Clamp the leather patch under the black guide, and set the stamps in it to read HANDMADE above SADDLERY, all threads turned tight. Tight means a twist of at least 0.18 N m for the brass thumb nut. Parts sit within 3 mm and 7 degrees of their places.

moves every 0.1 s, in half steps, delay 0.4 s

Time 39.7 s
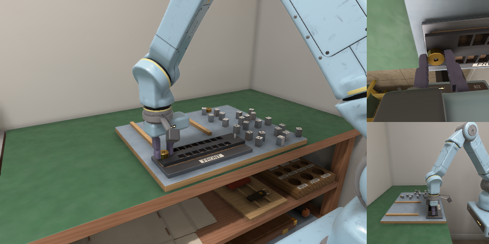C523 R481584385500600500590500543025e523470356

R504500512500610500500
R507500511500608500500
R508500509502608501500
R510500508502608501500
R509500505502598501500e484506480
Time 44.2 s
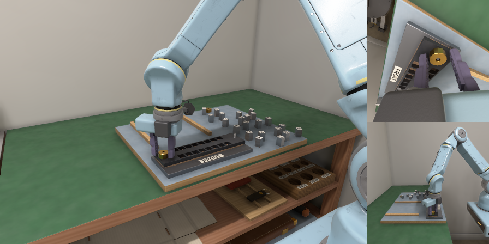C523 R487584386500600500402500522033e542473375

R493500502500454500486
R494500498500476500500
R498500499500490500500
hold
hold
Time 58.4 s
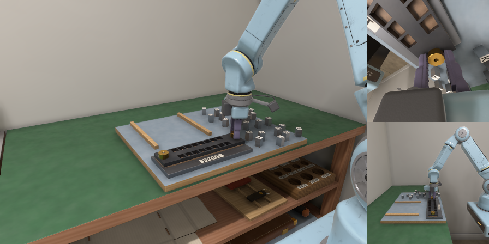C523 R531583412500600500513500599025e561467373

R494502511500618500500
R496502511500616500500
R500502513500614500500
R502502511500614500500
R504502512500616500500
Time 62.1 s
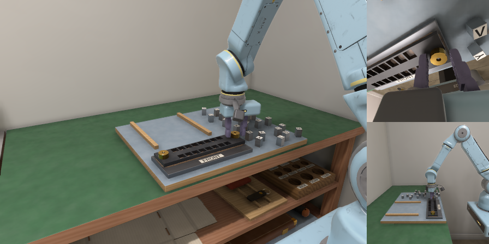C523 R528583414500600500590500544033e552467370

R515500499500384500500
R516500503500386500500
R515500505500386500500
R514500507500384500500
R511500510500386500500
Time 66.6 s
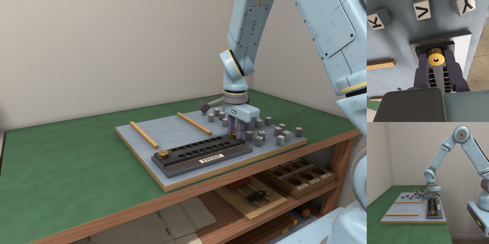C523 R531584418500600500544500410025e537470367

R504500499502548501508
R503502499500520500500
hold
hold
hold
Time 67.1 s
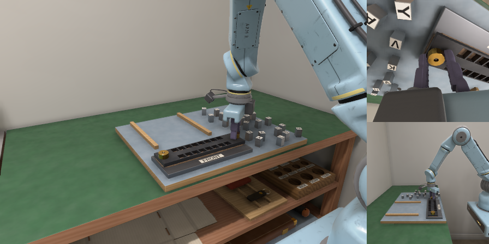C523 R533584418500600501450501413031e527472364

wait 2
R501498504500484500500
R499498508500462500500
R496498507500432500500
R489500502500406500500
R485500499500392500500
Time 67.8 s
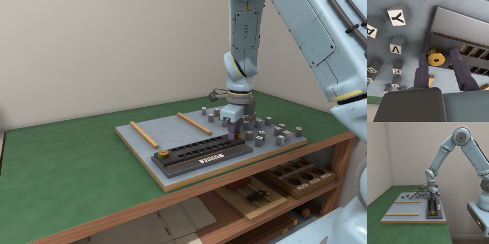C523 R533584418500600500448500415033e527472364

R484500499500386500500
R485500495500384500500
R486500491501384498500e540492512
R489500488499386497500e539492509
R492500487498384499500e535494508
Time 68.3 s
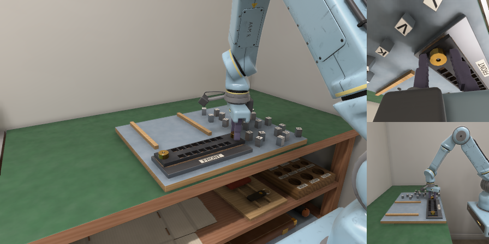C523 R531584419500600500524501403033e536470367

R494500485500386500500
R497500484500384500500
R501500484500384500500
R507500486500386500500
R509500486500386500500
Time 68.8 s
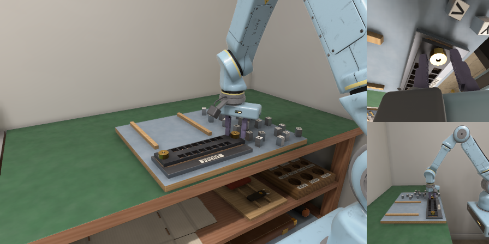C523 R528584416500600500598500478033e546468369

R510500489500386500500
R513500492500386500500
R517500493500384500500
R518500498500382500500
R516500501500382500500
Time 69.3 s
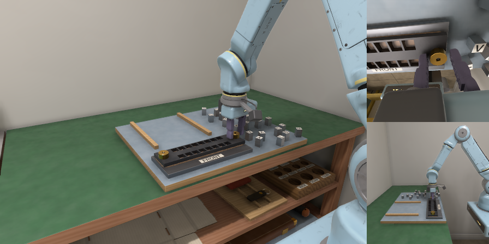C523 R529584412500600500564500577033e556467371

R515500505500386500500
R512500508500386500500
R511500512500386500500
R508500513500390500500
R506502513500392500500
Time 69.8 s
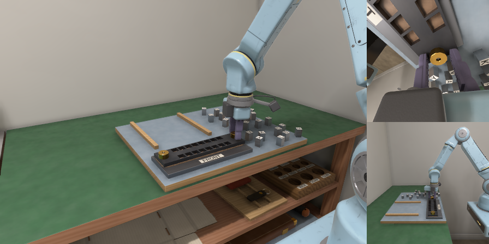C523 R534584412500600500460500592033e568468375

R504500514500394500500
R499500510500420500500
R496500507500450500487
R495500502500472500500
R497500501500488500500
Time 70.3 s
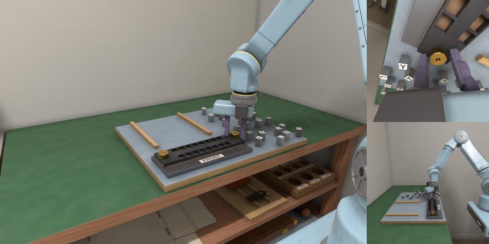C523 R536584415500600500400500510033e579473380

hold
hold
R500500500500500500493
R500500500500500500504
hold
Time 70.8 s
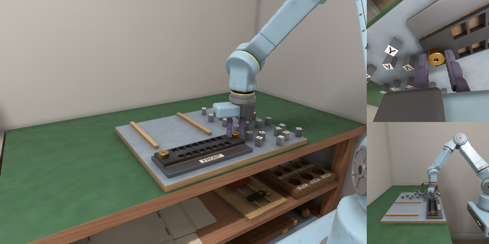C523 R535584416500600500403500475025e581474381

hold
R501500496500532500500
R501500492500568500500
R499500489500590500500
R498500489500604500500
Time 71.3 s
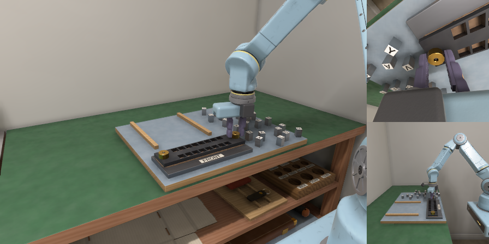C523 R535584416500600500403500474025e581474381

R495500490500608500500
R493500489500608500500
R492500493500610500500
R489500494500610500500
R489500496500610500500
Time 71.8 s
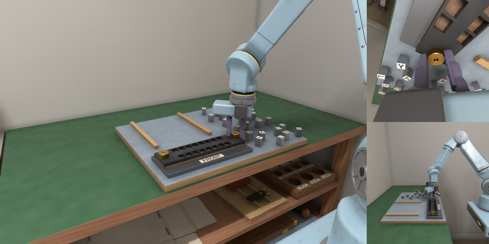C523 R535584414500600500412500547025e573470377

R488500498500610500500
R489500501500610500500
R489500502500612500500
R490500505500608500500
R491500508500610500500
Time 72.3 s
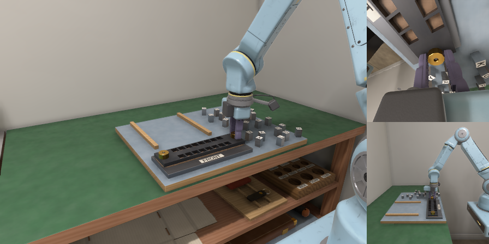C523 R532584412500600500495500600025e562467373

R493500508500610500500
R494500511500610500500
R496500511500608500500
R498500512500608500500
R502500511500610500500
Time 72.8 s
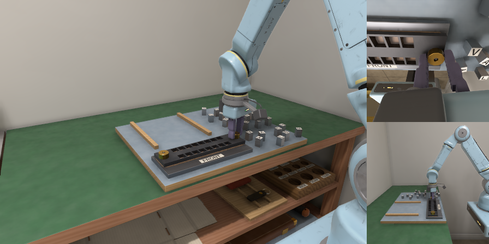C523 R530584413500600500578500562025e553467371

R505500510500608500500e474504495
R507500511502610501500
R508500509502612501500
R511500506500610500500
R511502504500610500500
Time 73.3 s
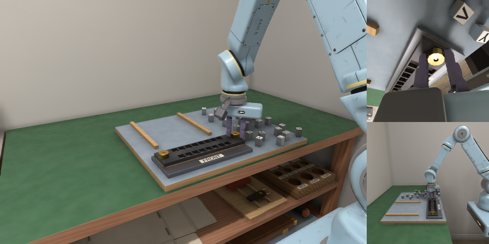C523 R529584416500600500593500464025e543468369

R512500502500610500500
R511500499500608500500
R509500499502596501500
R507500498502576501510
R504500499500546500508
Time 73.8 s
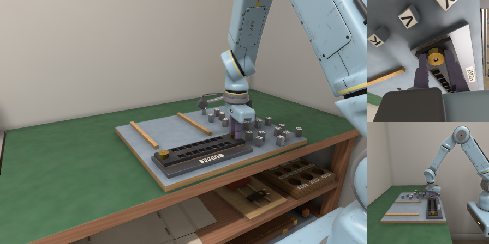C523 R532584418500600500505500400025e533471366

R503502499500518500500
hold
hold
hold
hold
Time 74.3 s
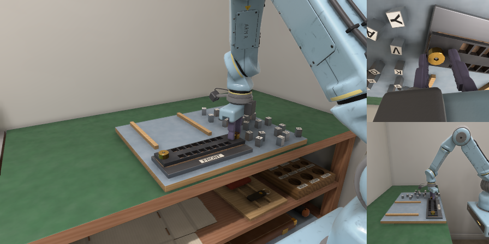C523 R534584418500600500441500419035e527472364

hold
R501500504500484500500
R500500506500464500500
R496500507500438500500
R490498505500414500500
R486498504500398500500
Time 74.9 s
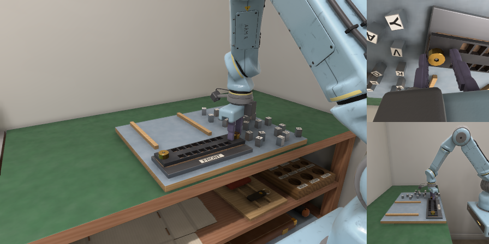C523 R534584418500600500443500418033e527472364

R485500499501392498500
R484500497501392498500
R486500493500392500500
R488500492498392499500
R491500489498392499500
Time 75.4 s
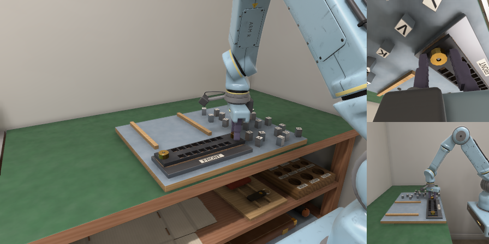C523 R531584419500600501521501402033e535470367

R492500487500390500500
R496500486500392500500
R499500485500392500500
R501500485500392500500
R505500485500392500500
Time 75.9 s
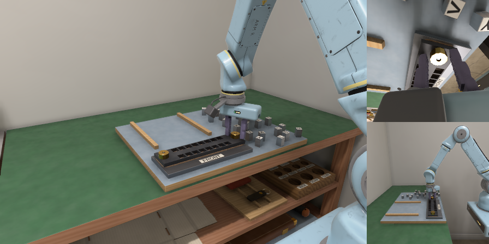C523 R528584417500600500595500468033e544468369

R507500486500392500500
R510500489500392500500
R511500491500392500500
R513500494500392500500
R516500497500392500500
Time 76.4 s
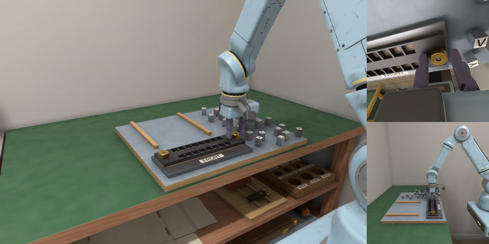C523 R529584413500600500582500557033e551467370

R517500500500390500500
R516500503500390500500
R513500506500392500500e547512518
R512502508500392500500
R511500510500392500500
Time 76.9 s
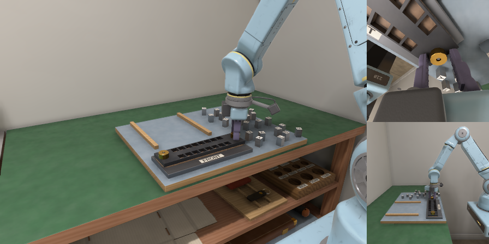C523 R533584411500600500483500599033e564468374

R506500513500392500500
R506500515500396500500
R504500514500402500500
R499500510500426500500
R494502504500454500487
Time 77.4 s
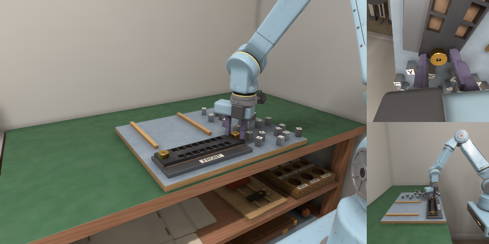C523 R536584414500600500407500536033e576471378

R495500502500476500500
R497500501500492500500
R500500500500498500500
hold
R500500500500500500493
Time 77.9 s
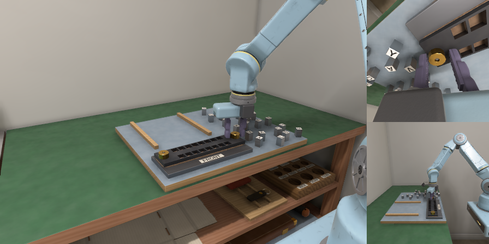C523 R535584416500600500403500477025e581474382

R500500500500500500504
hold
hold
R501500496500534500500
R500500494500568500500
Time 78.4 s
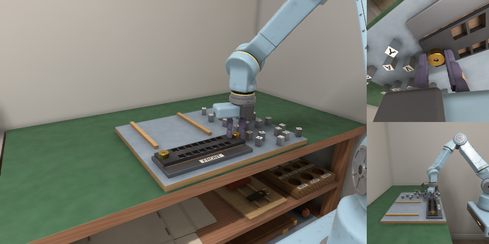C523 R535584416500600500403500476025e581474382

R499500491500590500500
R498500489500604500500
R495500490500610500500
R492500491500612500500
R490500492500610500500
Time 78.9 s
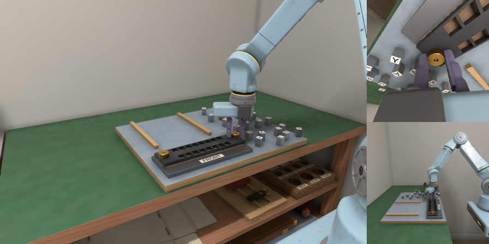C523 R535584415500600500402500518025e577472380

R489500494500610500500
R489500496500608500500
R488500498500610500500
R489500501500612500500
R489500502500612500500
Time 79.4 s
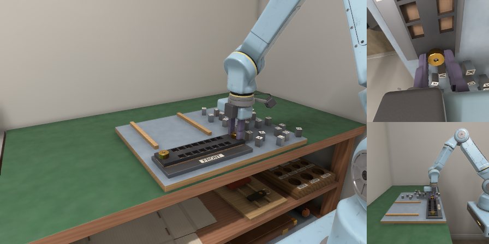C523 R533584413500600500457500590025e568469376

R490500505500612500500
R491500508500610500500
R493500508500610500500
R494500511500608500490
R498500512500610500500
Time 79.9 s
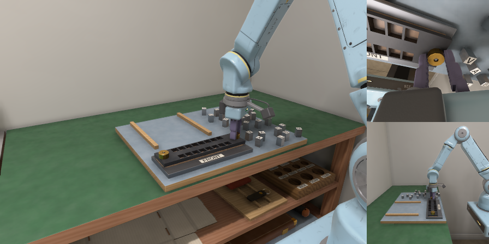C523 R530584413500600500566500575025e555467372

R501500511500610500500
R502500511500610500500
R505500510500608500500
R508500509500610500500e472506495
R508500507500610500500e472506495
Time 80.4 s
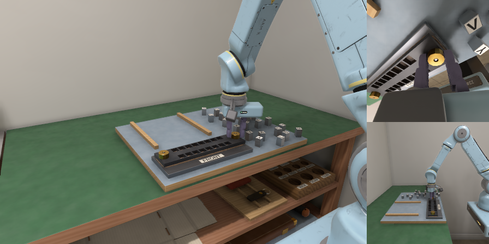C523 R529584416500600500598500480024e545468369

R511500506502610501500
R511500504502610501500
R512500502500612500500
R511500499502608501500
R510500497502596501500
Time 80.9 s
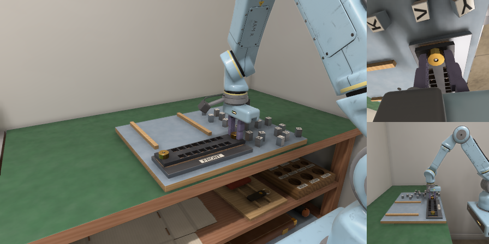C523 R531584418500600500543500410024e538469368

R508500496500580500500
R505500498500546500500
hold
R502500501500504500500
hold
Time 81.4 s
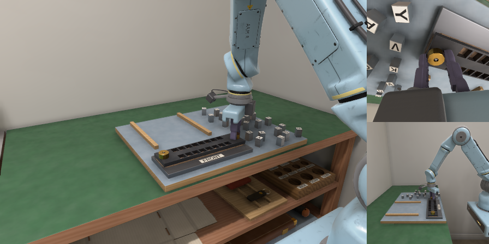C523 R534584418500600500444500417025e527472364

hold
R503500497500548500500
R506500494500594500500
R506500489501612498500
R504500489503606499500e457518483
R503500492502566501500e476510490
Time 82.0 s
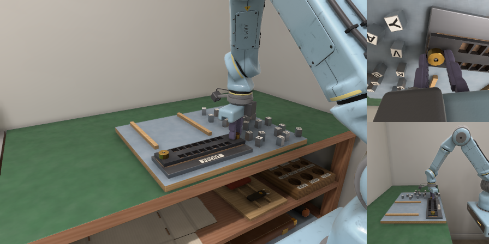C523 R534584418500600500435500424025e525473364

R501500498500524500500e491506497
hold
hold
R500500500500500500510
R500500500500500500507
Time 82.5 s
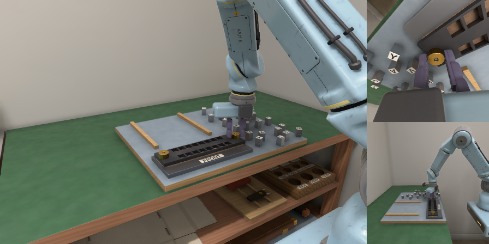C523 R535584416500600500400500494025e516477360

hold
hold
hold
R502496501
R504488501
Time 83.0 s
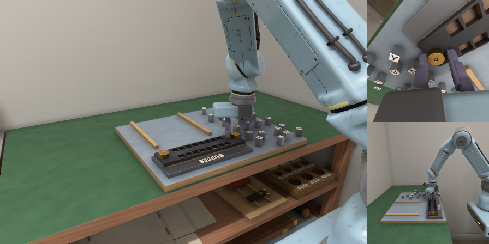C523 R535584416500600500400500495032e517477360

R504480501500496500500
R507476504500488500500
R522482516500464500500
R540490526500438500489
R555498536500412500500
R562500542500398500500
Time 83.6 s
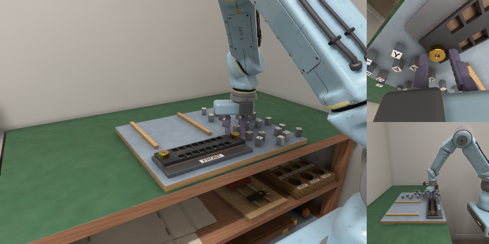C523 R536581416500600500400500492032e518474359

R567504544500394500500
R565504544500394500500
R563504543498394499500
R563506545499394497500
R562508542500398500500
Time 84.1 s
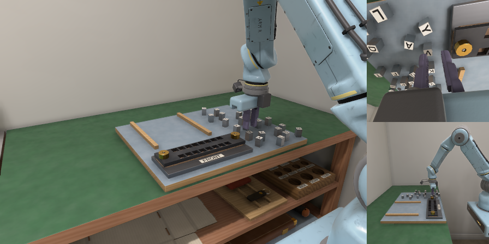C523 R549579425500600500431500428021e536471370

R562508540500400500500
R548506531500420500500
R531506521500446500500
R514502509500474500500
R505500504500492500500
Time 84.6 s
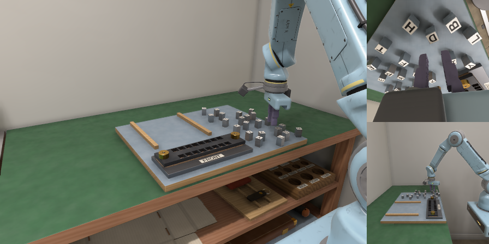C523 R564581436500600500513500401021e552473379

R500500500
hold
hold
R500506500
R500514500
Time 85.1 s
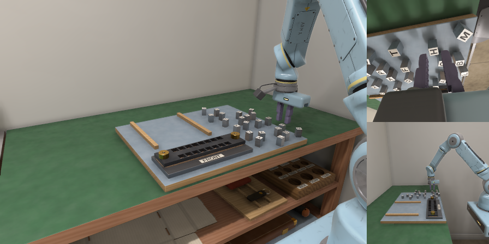C523 R572582441500600500554500416021e561475383

R500520500
R500522500
R501518498
R501512498500500500490
R500506500
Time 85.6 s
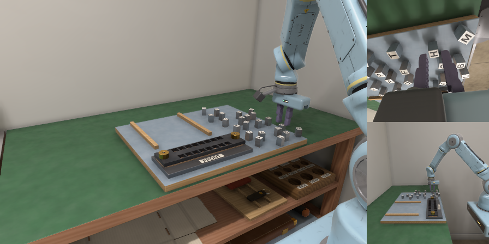C523 R572584441500600500554500416021e561476384

hold
hold
R500498500
R500480500500500500494
R498456499500498500500
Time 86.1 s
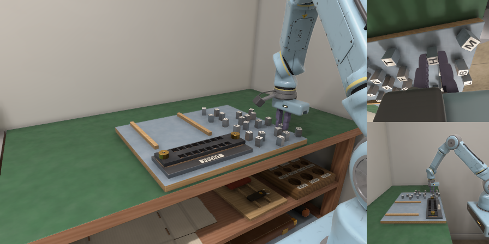C523 R572587441500600500554500416015e561477386

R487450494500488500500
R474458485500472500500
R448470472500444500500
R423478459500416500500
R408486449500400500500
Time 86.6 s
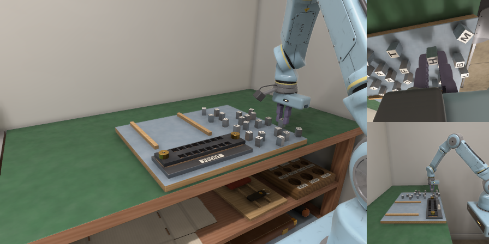C523 R572581440500600500555500417015e561475383

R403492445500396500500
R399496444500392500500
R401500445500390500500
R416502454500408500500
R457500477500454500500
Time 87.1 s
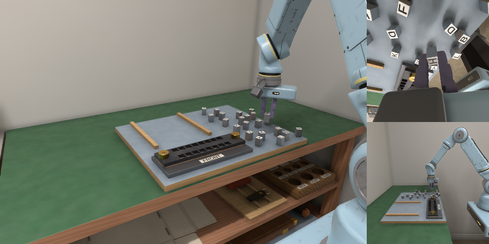C523 R551575428500600500598501481008e558466371

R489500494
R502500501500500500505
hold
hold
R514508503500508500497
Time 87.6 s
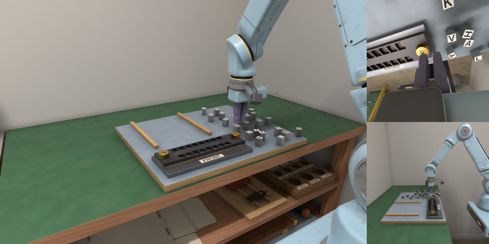C523 R534574419500600500590500543009e556464367

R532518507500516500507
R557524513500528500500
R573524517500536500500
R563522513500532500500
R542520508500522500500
